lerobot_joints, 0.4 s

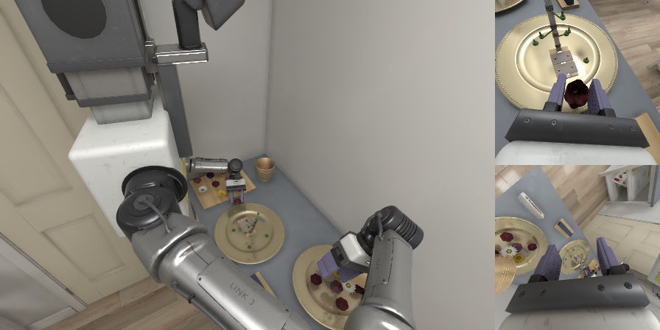R joints 94 58 -103 103 -65 105 -38, 413 -332 409, -58 2 -82, -81 11 58, 60. L joints -15 23 -3 96 81 -87 75, 277 210 84, -12 -86 -50, -98 19 -8, 37. Torso joints 671. Base. Camera 151 -542 975, 17 73 -66, 97 -23 0
{"right_j1.pos": 93.6, "right_j2.pos": 58.4, "right_j3.pos": -102.7, "right_j4.pos": 102.9, "right_j5.pos": -64.7, "right_j6.pos": 104.8, "right_j7.pos": -38.0, "right_grip.pos": 64, "left_j1.pos": -14.6, "left_j2.pos": 22.6, "left_j3.pos": -3.2, "left_j4.pos": 96.4, "left_j5.pos": 81.1, "left_j6.pos": -87.2, "left_j7.pos": 74.8, "left_grip.pos": 40, "t1.pos": 670.7, "forward.pos": 0.0, "left.pos": 0.0, "turn_left.pos": 0.0}

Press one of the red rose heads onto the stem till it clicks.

{"right_j1.pos": 93.6, "right_j2.pos": 58.4, "right_j3.pos": -102.6, "right_j4.pos": 102.9, "right_j5.pos": -64.7, "right_j6.pos": 104.8, "right_j7.pos": -38.0, "right_grip.pos": 64, "left_j1.pos": -2.3, "left_j2.pos": 21.8, "left_j3.pos": -12.3, "left_j4.pos": 86.6, "left_j5.pos": 82.1, "left_j6.pos": -95.7, "left_j7.pos": 65.0, "left_grip.pos": 39, "t1.pos": 670.8, "forward.pos": 0.1, "left.pos": 0.1, "turn_left.pos": 0.0}
